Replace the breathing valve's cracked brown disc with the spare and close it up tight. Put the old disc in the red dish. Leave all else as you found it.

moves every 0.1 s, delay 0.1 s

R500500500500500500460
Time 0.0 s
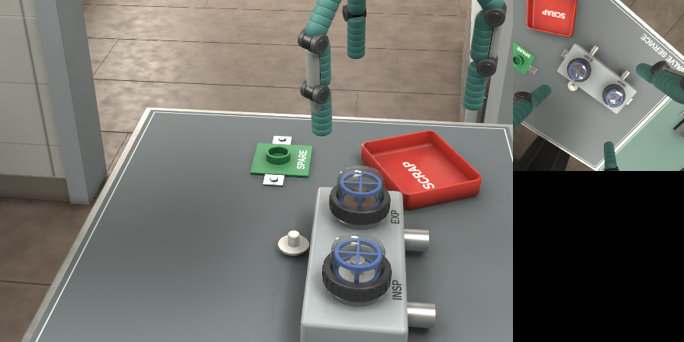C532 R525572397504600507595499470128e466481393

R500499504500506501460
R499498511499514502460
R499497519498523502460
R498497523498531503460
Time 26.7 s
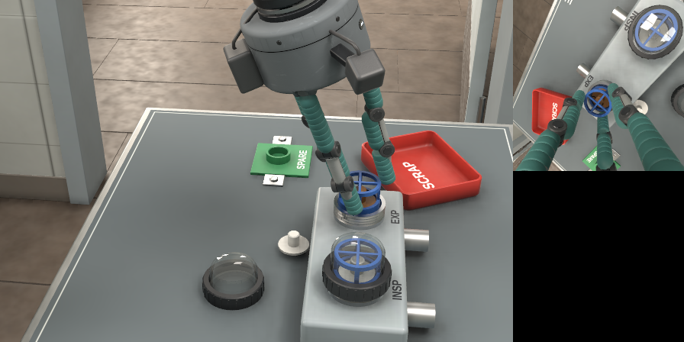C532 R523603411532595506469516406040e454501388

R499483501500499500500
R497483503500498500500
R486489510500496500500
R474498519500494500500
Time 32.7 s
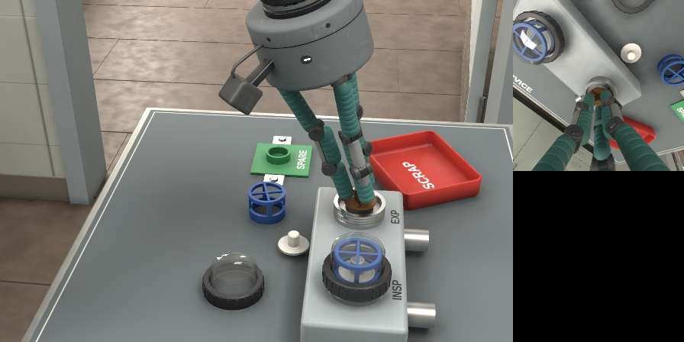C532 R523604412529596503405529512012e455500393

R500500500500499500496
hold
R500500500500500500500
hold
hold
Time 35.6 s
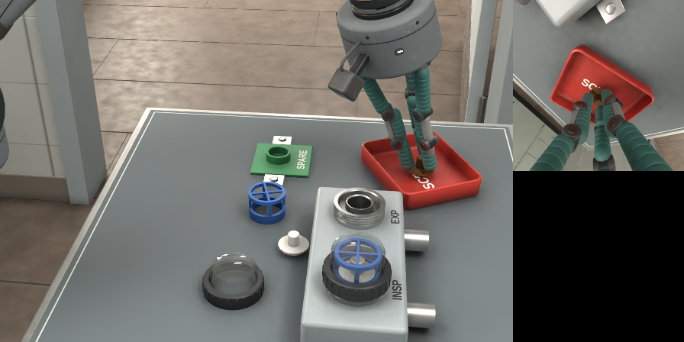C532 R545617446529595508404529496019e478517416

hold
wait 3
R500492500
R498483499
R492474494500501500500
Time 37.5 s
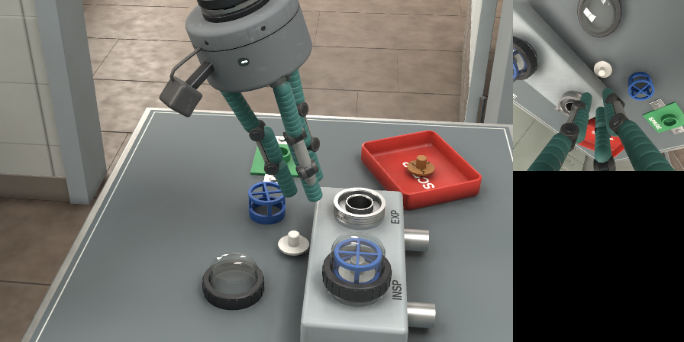C532 R509606414530595504405530510020e446498391

R494511495500501501500
R498506499500501501500
hold
R500500500
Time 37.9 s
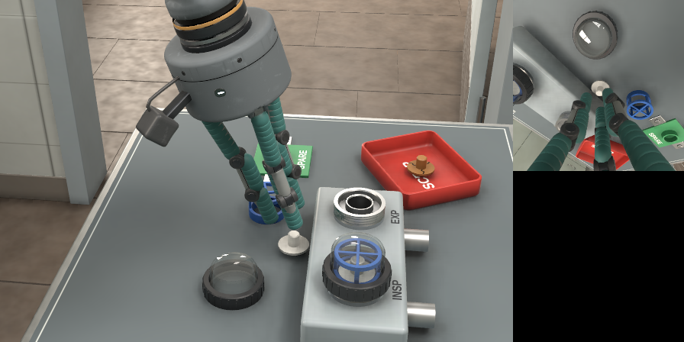C532 R505611411529596504405529512020e446498391

hold
hold
hold
R502506500
R504511501
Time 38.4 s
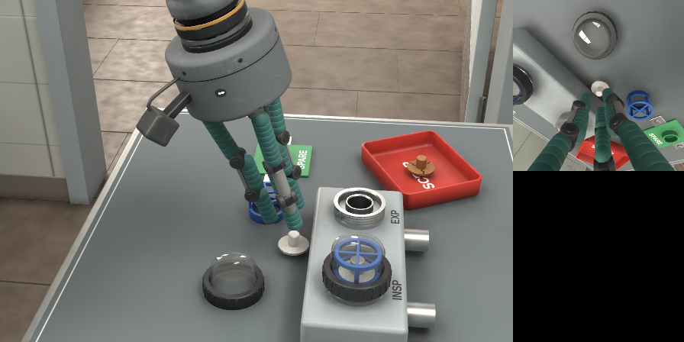C532 R505611411529596504405529512020e446498391

R504513501
R503512501
R501510500
R500507500
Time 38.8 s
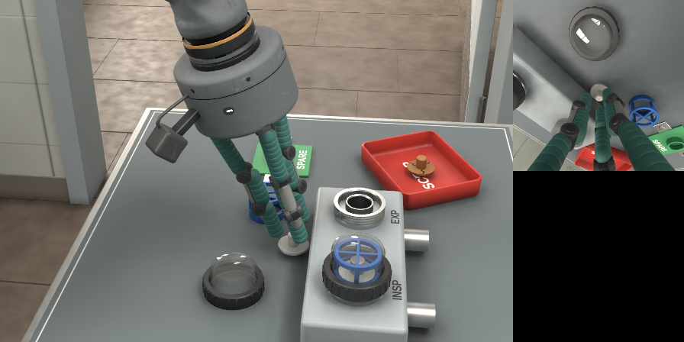C532 R507616411529596504405528512020e451499394

hold
hold
hold
R500500500500500500489
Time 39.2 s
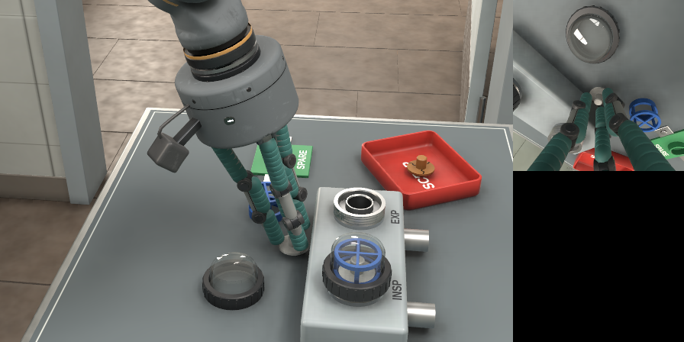C532 R507617411529596504405528512020e453500395

R501501500
hold
hold
hold
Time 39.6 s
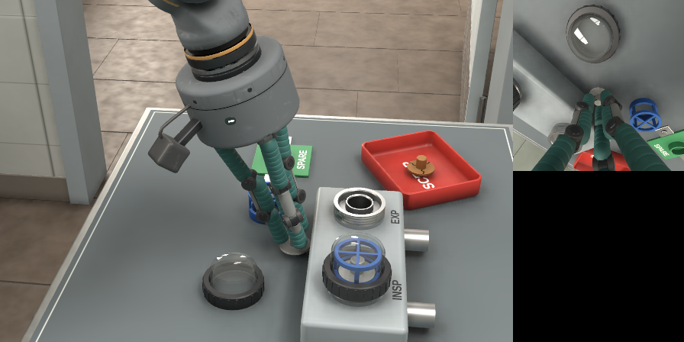C532 R507617411529596504405529512012e453500395

R500501500500500500496
hold
hold
R498491500
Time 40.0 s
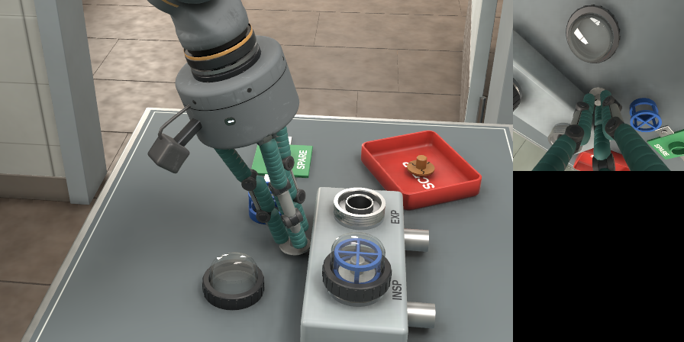C532 R507617411529596504405529512011e453500395

R497481500
R498470500
R502466500500501501500
R514467501501502503500
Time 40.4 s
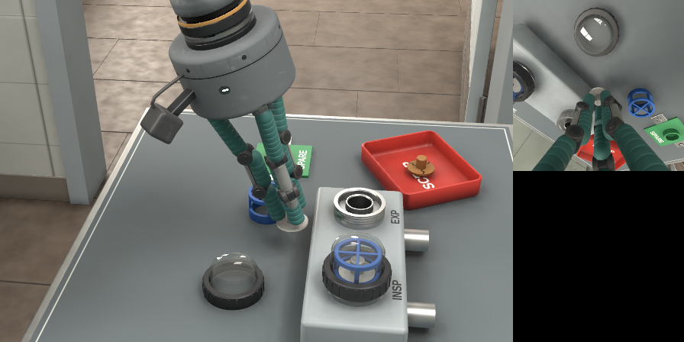C532 R506608411529596504405529512011e447498391

R527473500502502504500
R536485499502502504500
R537498498502502503500
R527505499501502502500
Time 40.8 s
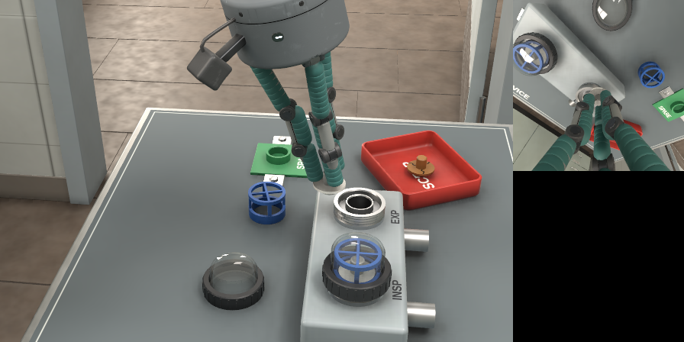C532 R518599412523597505404522516011e450499390

R514508499
R504505500
hold
R500500500
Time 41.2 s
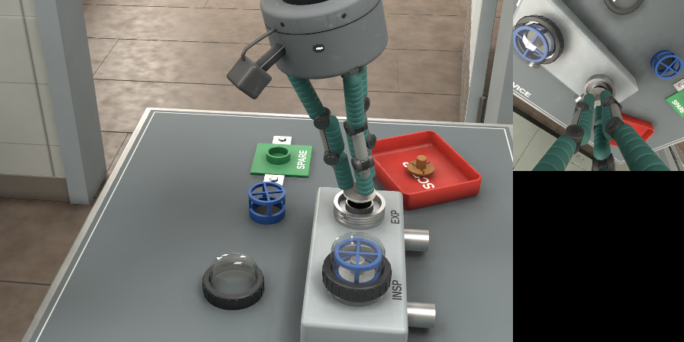C532 R523601411523597505404521517011e457501391

hold
hold
R500501500
R501503500
R501504500
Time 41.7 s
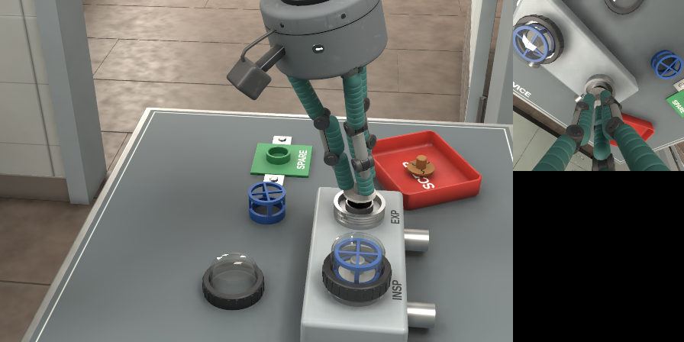C532 R523602411523597505404521517011e457501391

R500504500
R500503500
R500503500
R500503500
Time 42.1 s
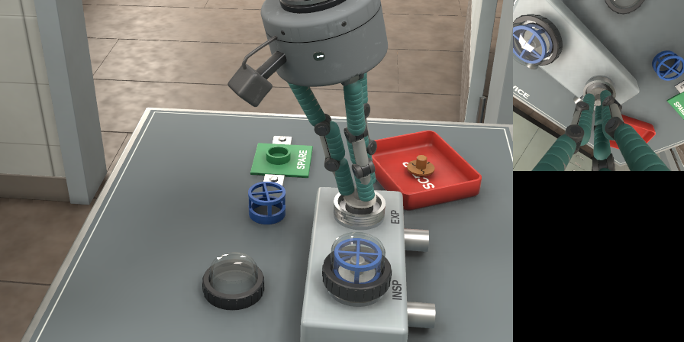C532 R523603411523597505404521517011e458502391

R500503500
R500501500500500500512
hold
hold
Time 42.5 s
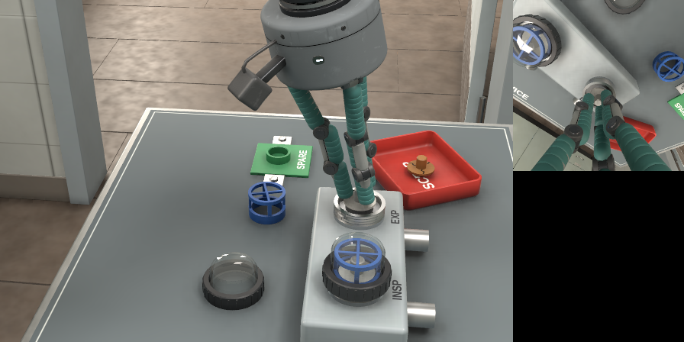C532 R523604411523597505404521517016e459502392

hold
hold
hold
R500492500500500500531
R499484501
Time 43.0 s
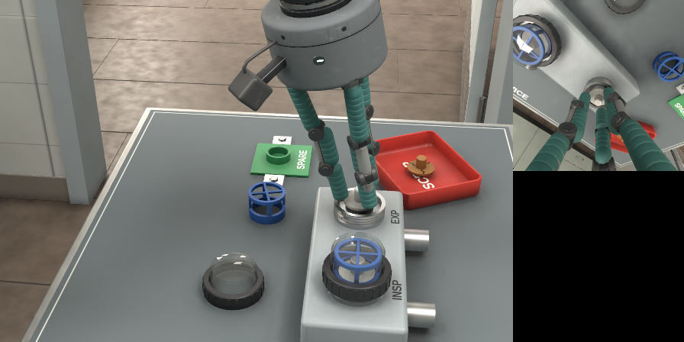C532 R523604411522597505404521517023e459502392

R493483505499496502500
R485488510498491505500
R477498517497487507500
R471508522497485507500
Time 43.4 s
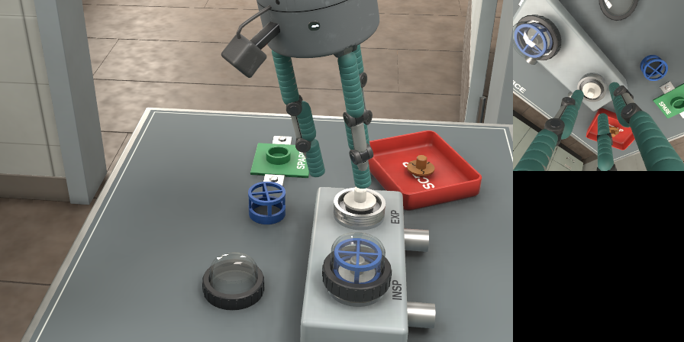C532 R519598414518598505402517508049e456501392

R469515524497484507500
R470519522496484508500
R474522519496485508500
R479522516497487507500
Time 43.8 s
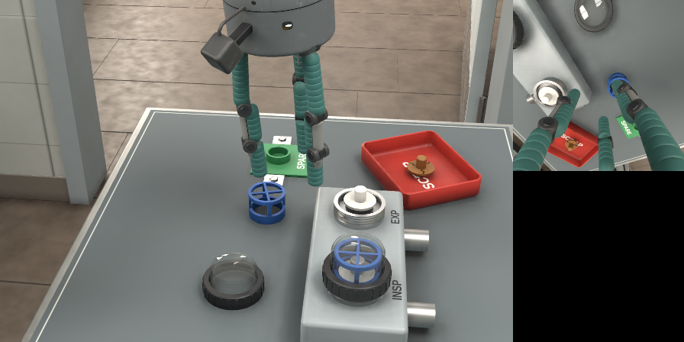C532 R506604424506600502401507484054e456501397

R487518510499491505500
R493512504499495503500
R498506501500498501500
hold
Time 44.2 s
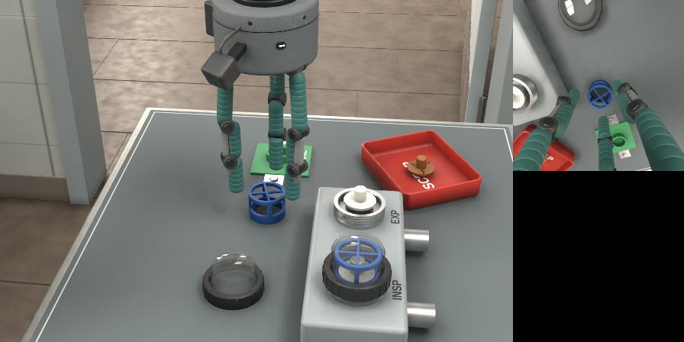C532 R501611427500600500404500472054e460503402

hold
R500499500500500500500
hold
R500501500
R499508501
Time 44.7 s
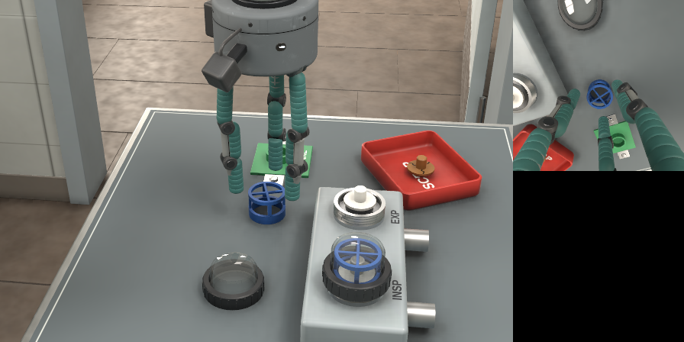C532 R501611427500600500404500472054e460503402

R498515501
R499516501
R500513500500500500477
R500507500
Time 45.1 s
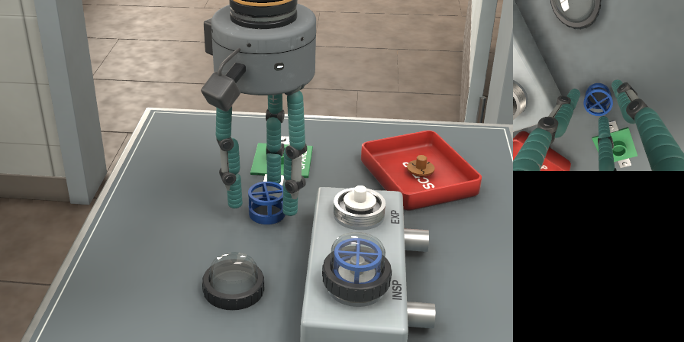C532 R501617428500600500404500472054e462505404

hold
hold
hold
hold
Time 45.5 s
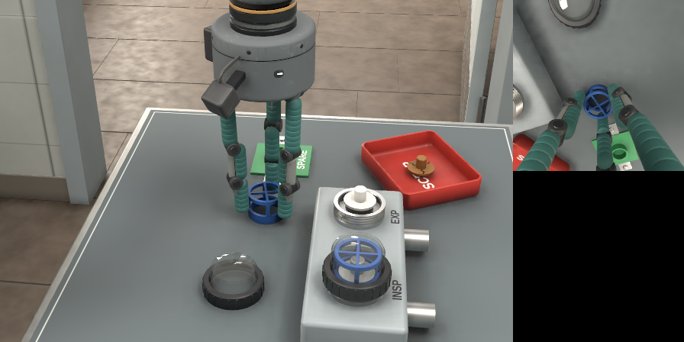C532 R501618428500600500404500472039e462505404

hold
hold
R501491500500498500490
R502480499500494500500
R506466496500489500500
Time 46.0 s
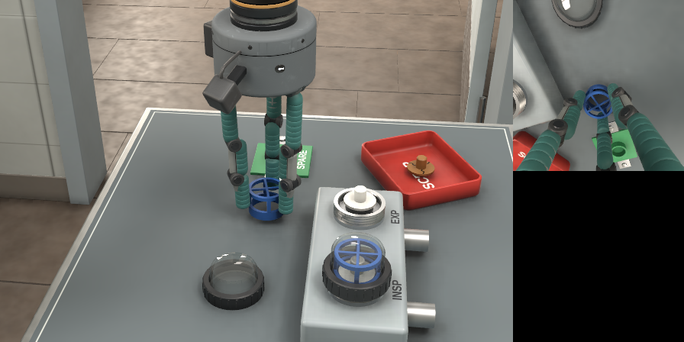C532 R501615427500600500405500470039e462505404

R511457491500485500500
R521458484500483501500
R530465478500483501500
R537479473499483500500
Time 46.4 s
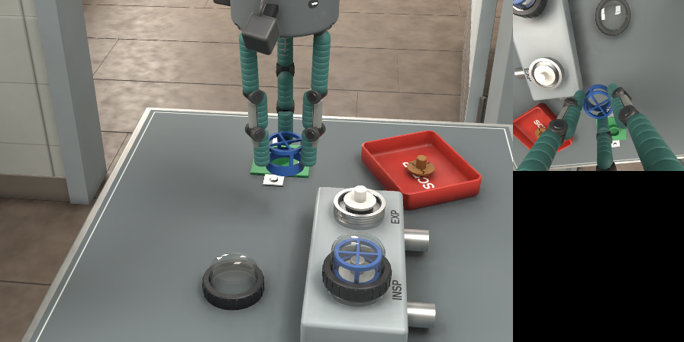C532 R509597422500600501415500447039e459503398

R540491471499483499500
R533506476500485500500
R524515483500489500500
R513516491500494499500
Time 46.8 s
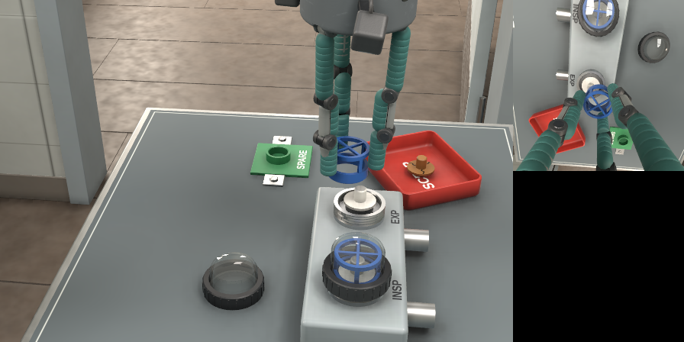C532 R522597413499600500427499431039e467507395

R504513497
hold
hold
R500500500
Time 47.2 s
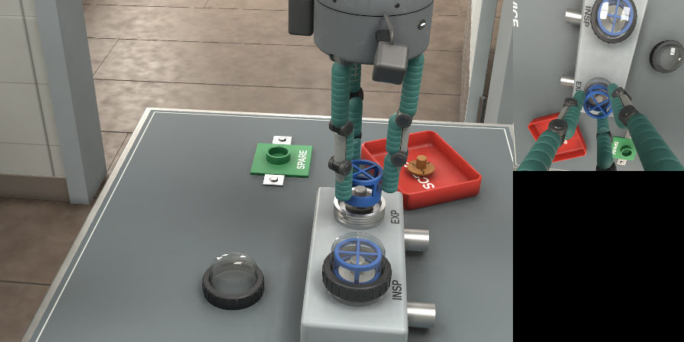C532 R524601411500600500430500429039e471509395

hold
R500501500
R500502500
R500503500
R500503500
R500503500
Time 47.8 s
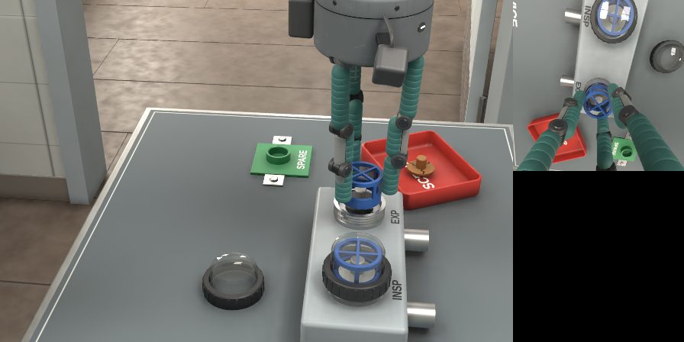C532 R524602411500600500430500429039e471509395

R500503500
R500504501
R500504501
R500504500
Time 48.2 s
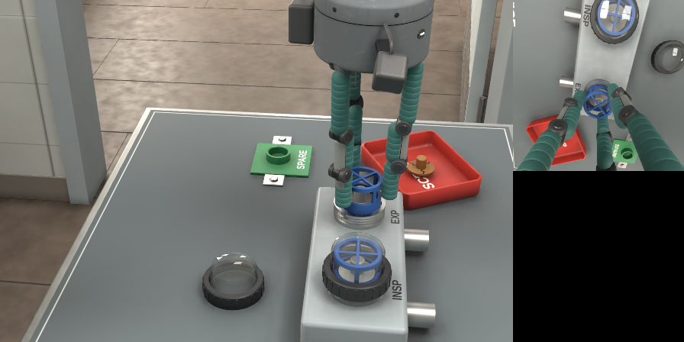C532 R524603411500600500430500429039e471509395

R499503500
R499502500500500500515
hold
hold
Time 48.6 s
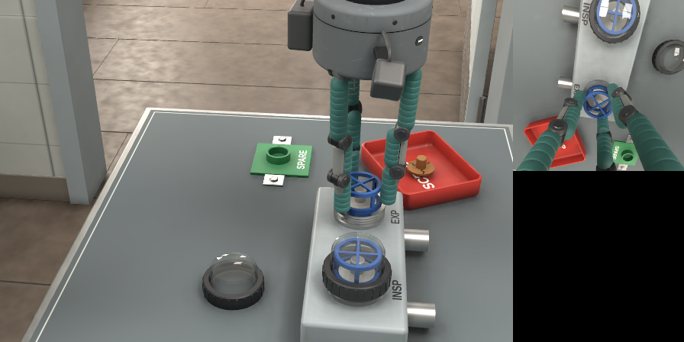C532 R524604411500600500429500429040e471509395

hold
R500499500
hold
hold
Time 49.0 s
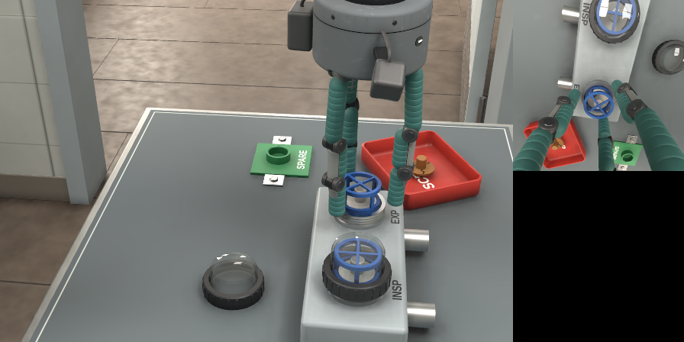C532 R524604411500600500430500429054e471509395

hold
R500491500500500500506
R499481500
R492478496
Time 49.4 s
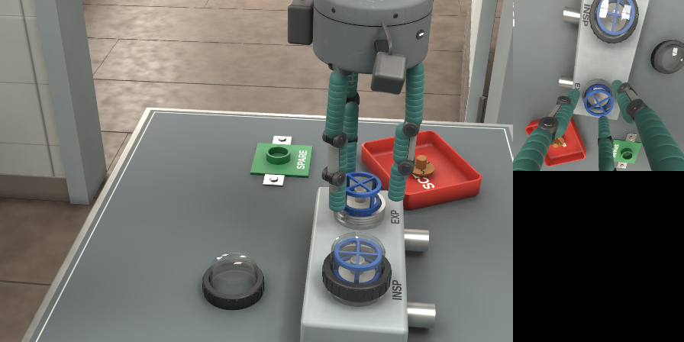C532 R524600411500600500430500429059e470508394

R482483491499501500500
R469494485
R457506481500502500500
R453516478
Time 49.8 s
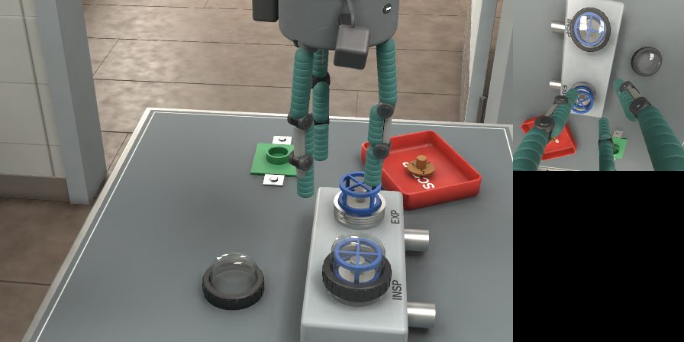C532 R512598406501600500428500430060e459502389

R455521479500502501500
R462524483500502501500
R470524487500502501500
R481519491
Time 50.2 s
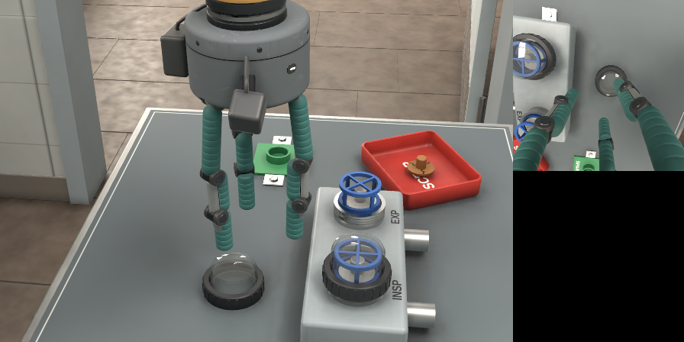C532 R497606398501600500427501432060e450499384

R491513496500501501500
R497507499
hold
hold
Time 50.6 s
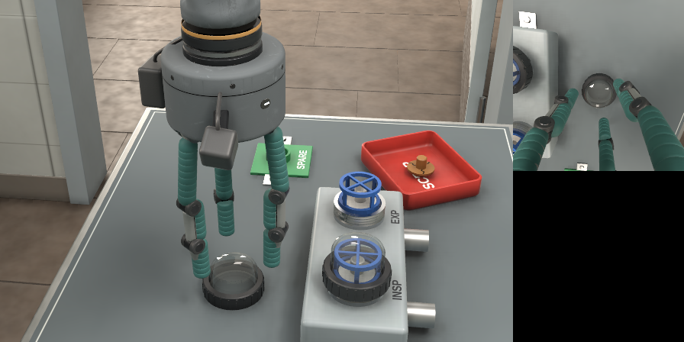C532 R493611397500600500426500433060e449499383

hold
R500507500
R499514500
R499515500
R500511499500500500477
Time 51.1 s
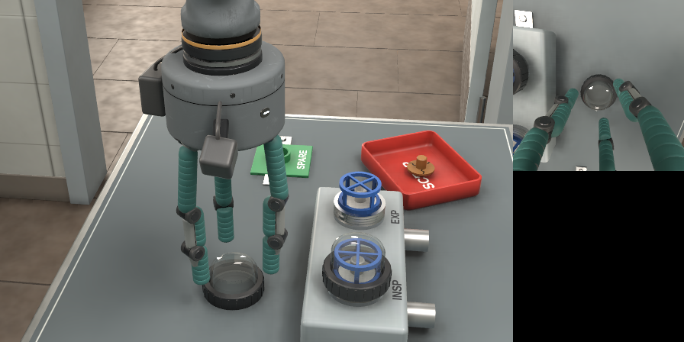C532 R493614397500600500426500433060e451500383

R500506499
R500503500
hold
hold
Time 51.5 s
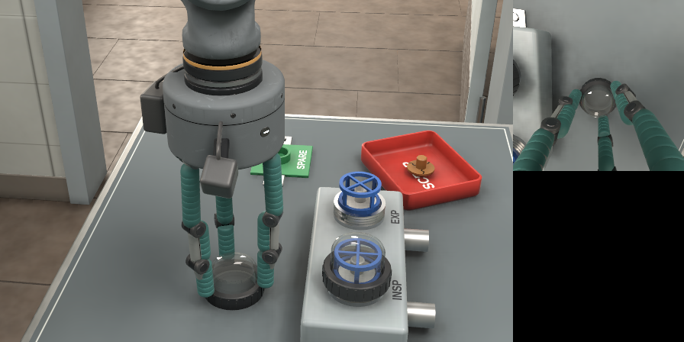C532 R493617396500600500426500433046e453501384

hold
hold
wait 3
R500492500
R500482500
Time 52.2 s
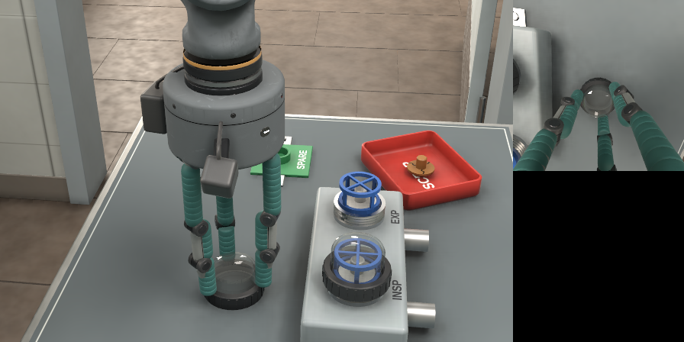C532 R493617396500600500426500433045e453501384

R503468502500499500500
R509459504
R519459508500499501500
R528464513500498501500
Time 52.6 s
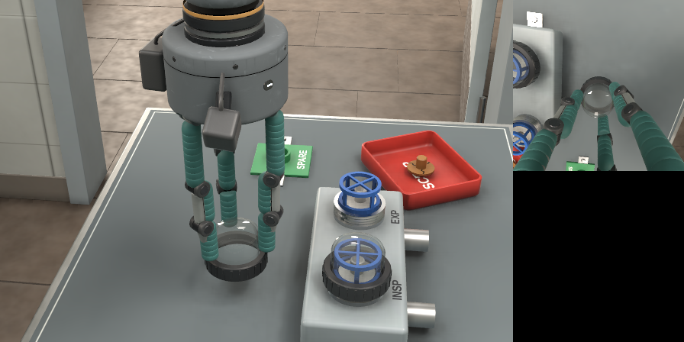C532 R494605397500600500426500432045e447498382

R536472517
R541479519499498500500
R543487519
R543494519500498499500
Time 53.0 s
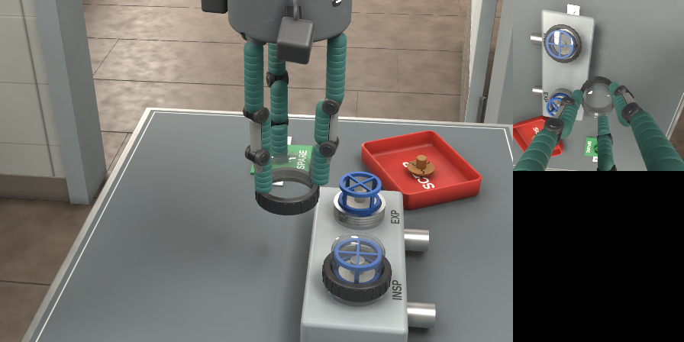C532 R508591404499600500428499430045e455501387

R535504516
R525512511
R513513506
R505510501
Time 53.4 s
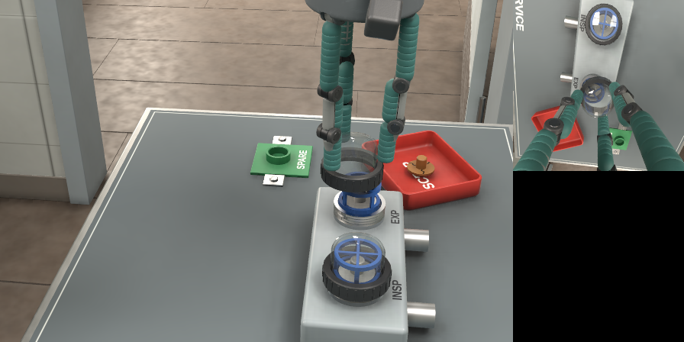C532 R523593411499600500430499429045e469508395

R501506500
hold
hold
hold
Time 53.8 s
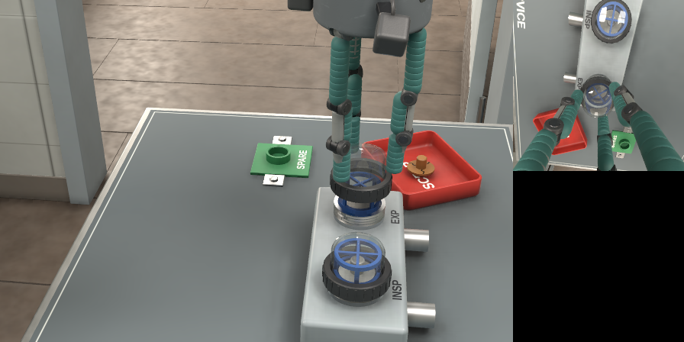C532 R524595411500600500429500429045e469508394

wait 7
R499501500
R499502500
R500502500
R500502500
R500502500
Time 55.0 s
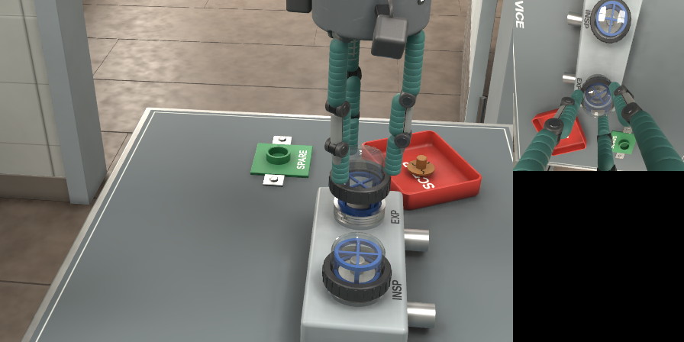C532 R524596411500600500429500429045e469508394

R500502500
R500502500
R500502500
R500502500
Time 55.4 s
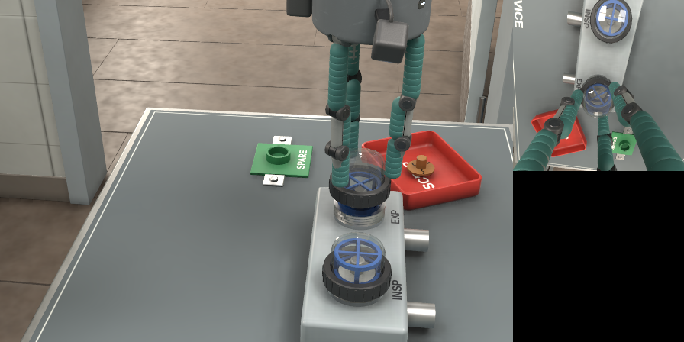C532 R524597411500600500429500429045e469508394

hold
hold
hold
R500502500
R500504500
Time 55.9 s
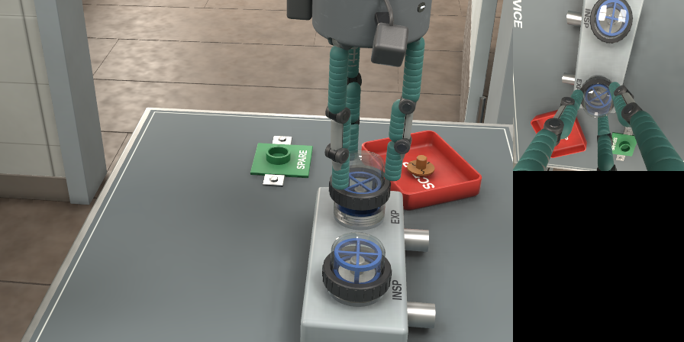C532 R524597411500600500429500429045e470508394

R500505500
R501505500
R501505500
R500506500
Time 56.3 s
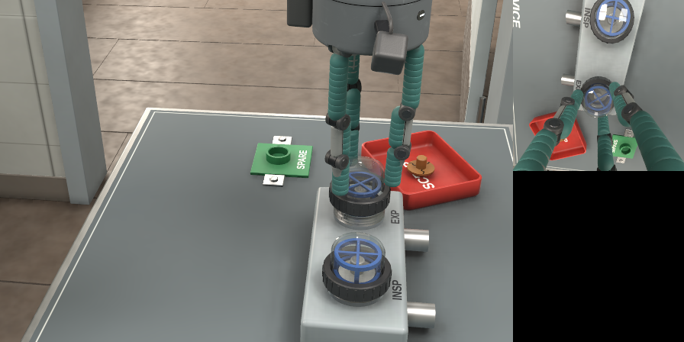C532 R524599411500600500429500429045e470508394

R500506500
R500505500500499500523
hold
R500500500
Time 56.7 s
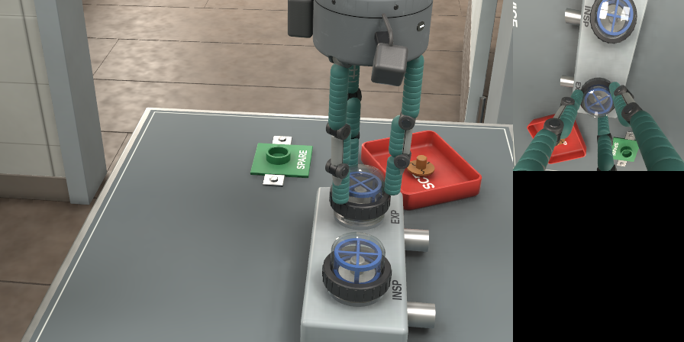C532 R524602411500600500430500429047e471509395

hold
hold
hold
R500501500
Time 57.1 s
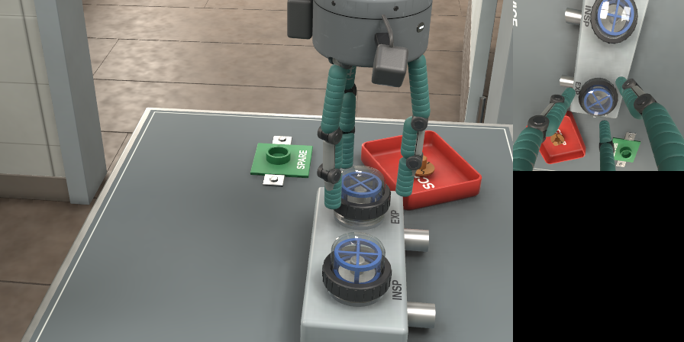C532 R524602411500600500430500428068e471509395

R500507500
R500512500
R500510500
hold
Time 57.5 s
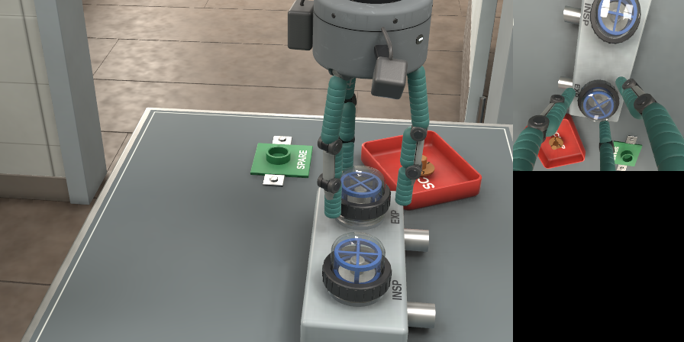C532 R524605411500600500430500428068e472510395

hold
hold
R500500500500500500481
hold
hold
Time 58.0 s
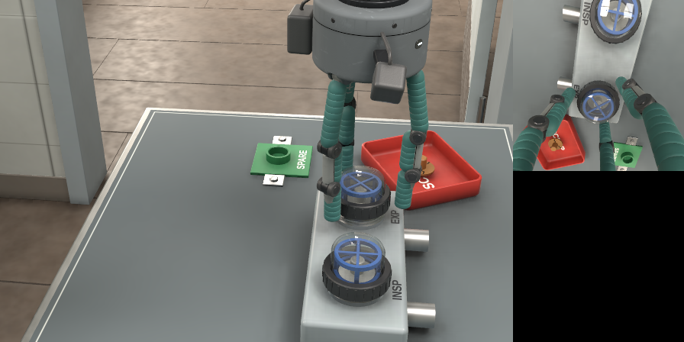C532 R524605411500600500430500428068e472510395

hold
hold
hold
hold
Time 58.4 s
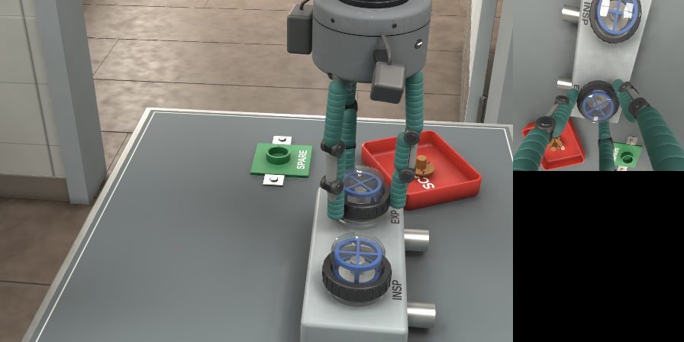C532 R524605411500600500430500429058e472510395

hold
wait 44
R500501500500517500500
R500501500500534500500
R500502500500546500500
